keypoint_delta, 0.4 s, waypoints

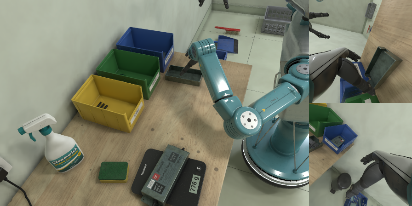R 207 577 1051, 0 100 0, -92 0 39, 96, tips 15 -12 123, 21 106 124, 4 106 125. L 63 712 822, -51 84 19, -35 0 -93, 96, tips 15 12 123, 21 -104 125, 4 -106 125. Camera 1697, -8 76 65, 99 10 0

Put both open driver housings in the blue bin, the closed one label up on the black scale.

R500500500 L500506500t500495501i500502500m500502500
